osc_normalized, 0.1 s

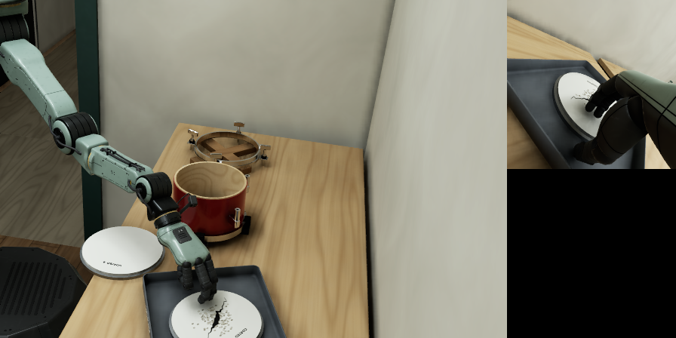R 646 -684 834, 13 -20 -97, 51 -82 24, 58, tips 20 15 149, 31 92 150, 9 92 150, -14 49 79. Base. Camera 579 -1891 1848, 12 86 -49, 99 -9 9

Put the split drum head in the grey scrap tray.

[-0.001, 0.003, 0.059, 0.017, 0.013, 0.001, -0.04, -0.001, 0.014, 0.004, 0.000, 0.000, 0.000, 0.000, 0.000, 0.000, 0.000, 0.000, 0.000, 0.000, 0.000, 0.000]
